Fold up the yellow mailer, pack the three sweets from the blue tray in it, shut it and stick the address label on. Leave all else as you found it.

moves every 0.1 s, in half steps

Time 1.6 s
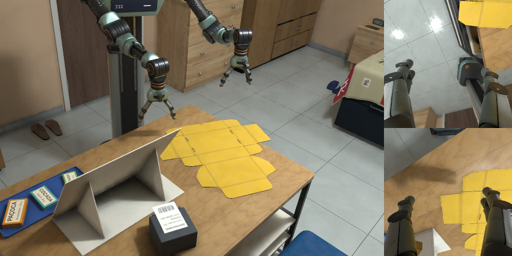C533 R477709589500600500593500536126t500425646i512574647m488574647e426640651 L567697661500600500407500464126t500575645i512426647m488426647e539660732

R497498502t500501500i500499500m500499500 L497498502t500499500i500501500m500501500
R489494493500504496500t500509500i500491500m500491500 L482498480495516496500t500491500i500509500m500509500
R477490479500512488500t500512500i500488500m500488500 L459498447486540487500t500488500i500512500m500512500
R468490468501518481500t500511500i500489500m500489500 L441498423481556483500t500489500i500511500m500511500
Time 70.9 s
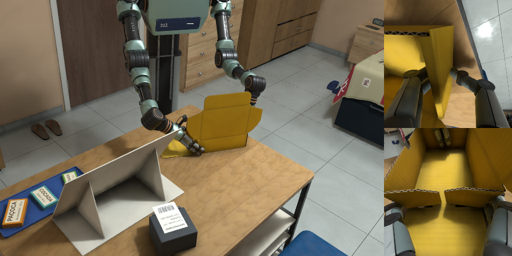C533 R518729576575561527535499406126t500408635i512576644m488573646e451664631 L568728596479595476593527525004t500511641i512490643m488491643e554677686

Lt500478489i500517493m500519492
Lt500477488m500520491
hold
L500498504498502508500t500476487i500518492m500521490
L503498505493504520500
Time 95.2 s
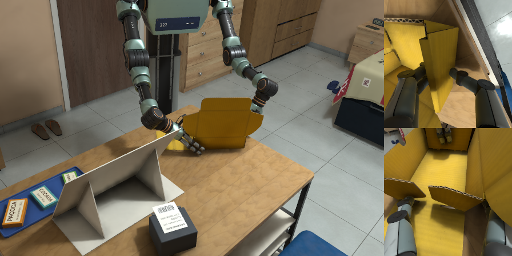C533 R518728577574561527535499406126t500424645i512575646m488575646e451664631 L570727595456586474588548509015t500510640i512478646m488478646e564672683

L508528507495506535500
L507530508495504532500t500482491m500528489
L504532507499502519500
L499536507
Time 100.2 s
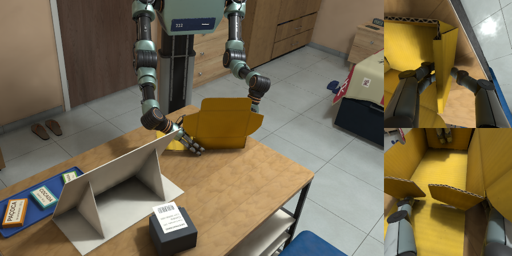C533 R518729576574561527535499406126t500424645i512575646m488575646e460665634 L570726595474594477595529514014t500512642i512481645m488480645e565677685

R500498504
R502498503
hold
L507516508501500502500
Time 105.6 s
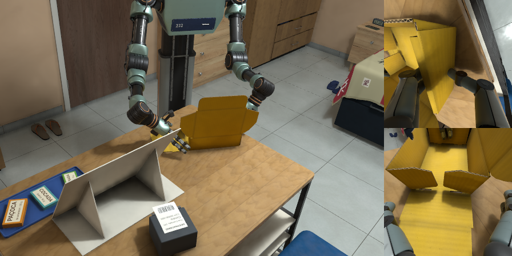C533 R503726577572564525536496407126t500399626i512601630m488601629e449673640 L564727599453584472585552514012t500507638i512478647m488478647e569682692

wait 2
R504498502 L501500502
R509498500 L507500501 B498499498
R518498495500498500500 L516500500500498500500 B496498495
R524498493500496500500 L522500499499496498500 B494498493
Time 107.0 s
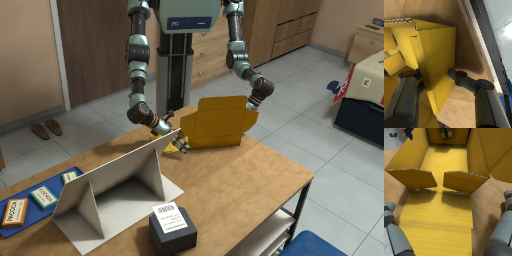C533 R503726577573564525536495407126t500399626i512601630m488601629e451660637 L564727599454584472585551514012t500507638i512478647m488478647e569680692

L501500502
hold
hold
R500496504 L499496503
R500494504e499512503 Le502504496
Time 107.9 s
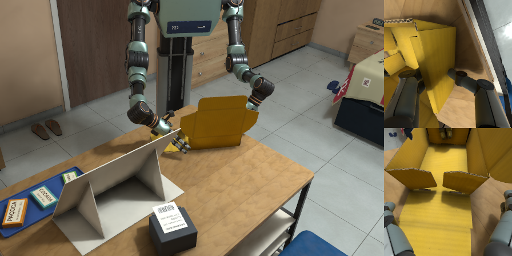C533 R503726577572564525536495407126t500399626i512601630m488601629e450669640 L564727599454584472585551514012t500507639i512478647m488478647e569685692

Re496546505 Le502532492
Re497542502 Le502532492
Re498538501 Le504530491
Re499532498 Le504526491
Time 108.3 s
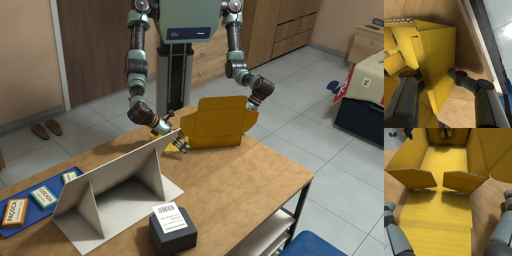C533 R503726577572564525536495407126t500399626i512601630m488601629e448680641 L564727599454584472585551514013t500508639i512478648m488478647e570693691

R500498504e499522498 L498498501e502518492
Re501514497 Le503512494
L499500503
hold
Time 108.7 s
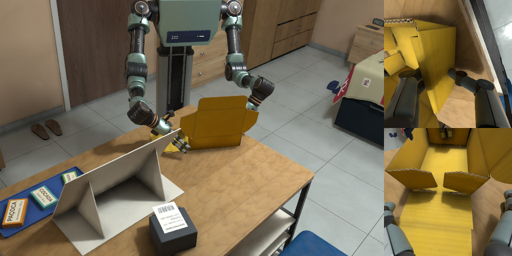C533 R503726577573564525536495407126t500399626i512601630m488601629e448684642 L564727599454584472585551514013t500508639i512478648m488478647e570696690

hold
hold
R514504524501510497500 L501498502
R529510543502520495500
R536510544502516495500
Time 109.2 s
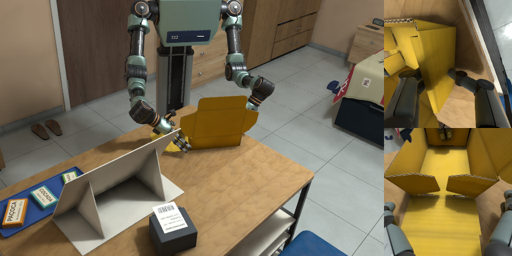C533 R506727581575563520529495404126t500399627i512601630m488601629e447691649 L564727599454584472585551514013t500507639i512478648m488478647e570696690

R539504528502508496500
R540506519502506499500 Lt500486492i500516495
R539506512
R524504510 Lt500484490i500517494m500517494
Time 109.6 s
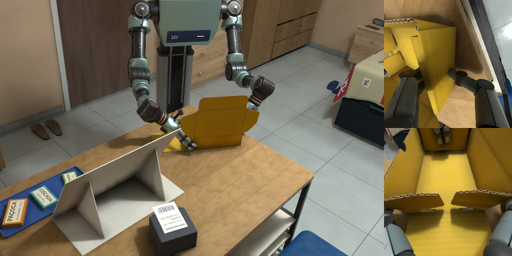C533 R513728585577562516523496403126t500399627i512602629m488601629e450695654 L565727599454584472585551514013t500508639i512478648m488478647e570696690

Lt500481488i500519493m500519493
Lt500479485i500521492m500521492
Ri500498502 Lt500478485i500522492m500522492
Rt500504504i500499501m500496503 Lt500483489i500516494m500516494
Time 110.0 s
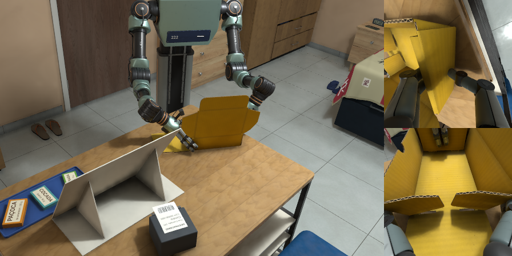C533 R515729585578561515522496402126t500399626i512603628m488601629e450696654 L565727599454584472585551514011t500507638i512479647m488480647e570696690

R507498508t500512510i500499501m500487508 L488494500499500498500t500494498i500505499m500505499
R507498508501494502500t500512510 L487490501500500496500t500501500i500499500m500499500
R507496508t500501501m500489507 L484486500502502495500t500502500i500497500m500497500
R507494505m500490507 L482484501502502495500t500501500i500496500m500496500
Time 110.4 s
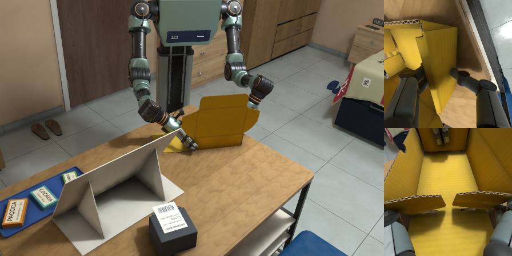C533 R515728585577561516523496403126t500405633i512604627m488590637e451695654 L564726599457586473587548515019t500514640i512477648m488478647e568696690

R506494503503496501500t500505503i500497503m500498501 L482486501502500495500t500498499
R506494506t500511507i500495504m500498501 L484486504502500495500t500495498
R504492507m500499500 L485488506502500495500t500492497
R505490504m500497501 L484490509502500495500t500490496
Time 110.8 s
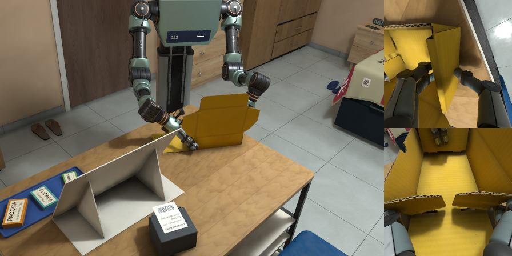C533 R515728585577561518524498403126t500407633i512604627m488589637e451695653 L563724600461588474589543516027t500519642i512474648m488476647e565695689

R504488502501498502500t500505504m500496502 L485494511500500496500t500488495i500501499
R504488502 L485494511t500487495
R506496503 L488496507500502500500t500486494
R508504502t500506504i500499501m500499501 Lt500485494
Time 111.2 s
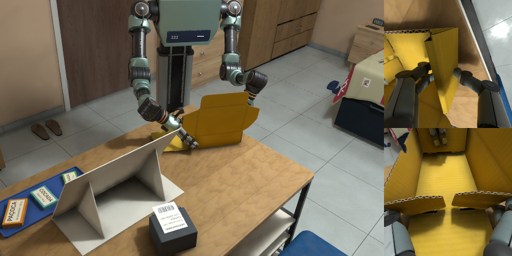C533 R514726586576562519525499403126t500407634i512601629m488587638e451694652 L562723602465590474590540516027t500518641i512473647m488475647e563696690

R508508502 Lt500484493i500502499
R508508502 Lt500484493
Lt500484493i500503500
Lt500484492i500503500
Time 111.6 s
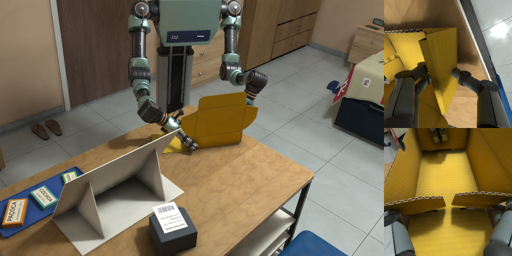C533 R514728585576561520526499403126t500407634i512602628m488588638e451694652 L562723602465590475590540516023t500515640i512473647m488475647e563696690

Lt500484492
Lt500484492i500503500
Li500503500
hold
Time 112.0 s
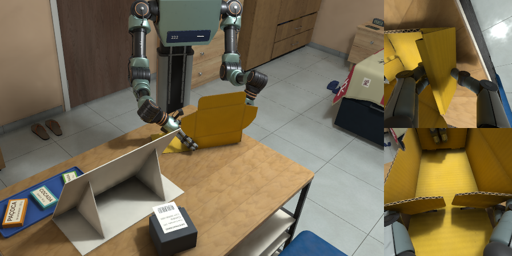C533 R513728585576561520526499403126t500407634i512602628m488588638e451694652 L562723602465590475590540516021t500513639i512474647m488475647e563696690

R509498504500502500500 Lt500485492i500503499
R504496502500500500500 Li500503499
R498494501500498500500 Lt500485492
R494494501501498502500
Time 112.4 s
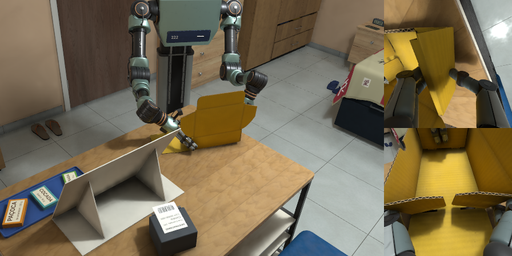C533 R512727585576561521528499404126t500408634i512603628m488588638e450693651 L562723602465590475590540516017t500509638i512475647m488475647e563696690

R496494500499498503500 L489498501
R501498502498498501500 Lt500491496
Lt500494497
R507500505 Lt500495498
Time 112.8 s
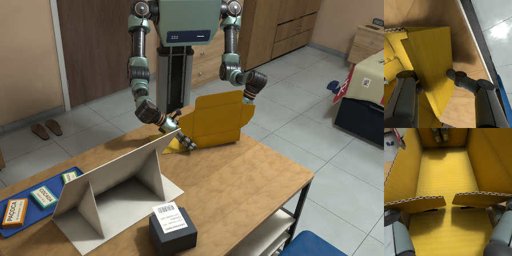C533 R511727585576561522529499404126t500409635i512603628m488588638e450692650 L562723602464590475590540516013t500505636i512475647m488475647e562696690

R507500505 Lt500496498i500502500
R507502505 Lt500497499
Lt500498499
Lt500498499
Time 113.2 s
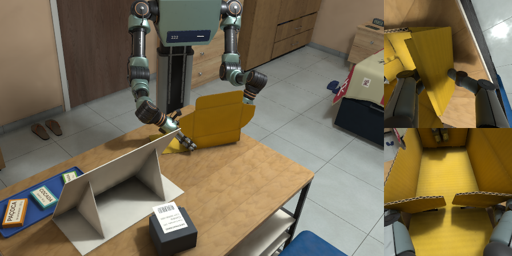C533 R511728585576561522529499404126t500409635i512603628m488588638e450692650 L562723602464590475590540516016t500508638i512475647m488475647e562696690

Ri500497503m500498501 L494496501500500500500t500498499
Lt500498499
hold
hold
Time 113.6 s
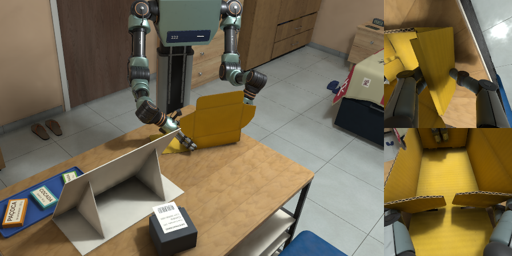C533 R512728585576561522529498404126t500409635i512604628m488588638e450692650 L561723602465590475590540516018t500511639i512475647m488475647e562696690

Ri500495504 L496498500t500497499
hold
R501498502 L496504500t500497498
R498500501 L495512498
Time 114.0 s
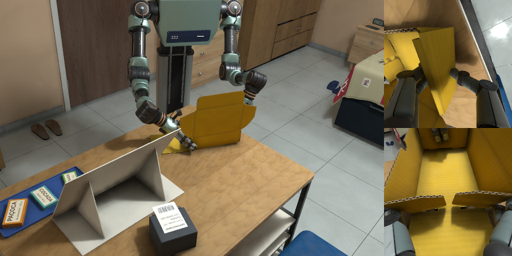C533 R512728585576561522529499404126t500409635i512602629m488588638e450692650 L561724602465590475590540516020t500512639i512475647m488475647e562696690

R496500500 L497516499
R496500500 L497514499
Ri500496503m500495502
L498500501
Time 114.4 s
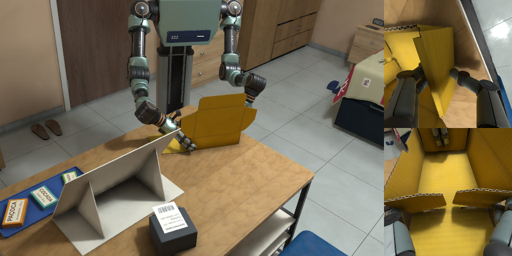C533 R511728584576561522529498404126t500410636i512601629m488588638e450692650 L561727602464590475590540516019t500511638i512475647m488475647e562697690

R499498503
Lt500496499
hold
Ri500498501m500496502
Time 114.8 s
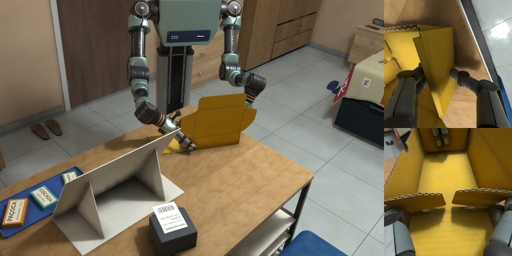C533 R511728584576561522529498404126t500410636i512600630m488587638e449692650 L561727602464590475590540516019t500511638i512475647m488475647e562697690

hold
Ri500499501 Li500502499
Ri500501500m500496503
hold
hold
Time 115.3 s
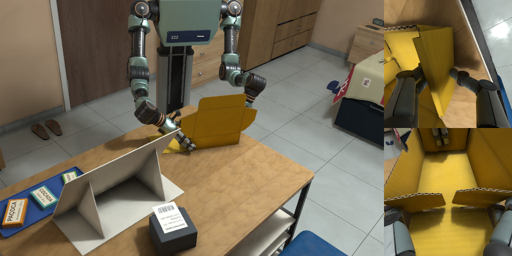C533 R511728584576561522529498404126t500410636i512601629m488587638e449692650 L561727602464590475590540516018t500510639i512475647m488475647e562697690

Ri500497502
hold
Lt500497498
hold
Rt500499500i500496504m500496504 Lt500498498i500502500
Rt500505504i500494505m500492505
hold
Rm500493504 Lt500497499
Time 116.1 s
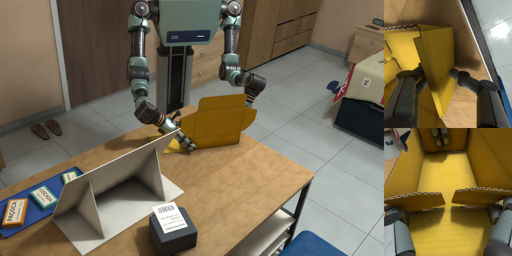C533 R510728584576561521529498404126t500410637i512598632m488586640e449692650 L561727602465590475590540516019t500511638i512475647m488475647e562697690

Ri500496503
Rt500504503m500494503
Rm500493503
hold
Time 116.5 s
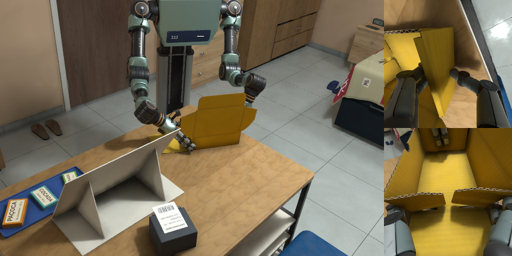C533 R510728584576561522529498404126t500411637i512598632m488586640e449692650 L561727602465590475590540516019t500511638i512475647m488475647e562697690

hold
hold
Rt500510505i500499500m500493503 Lt500496499
hold
hold
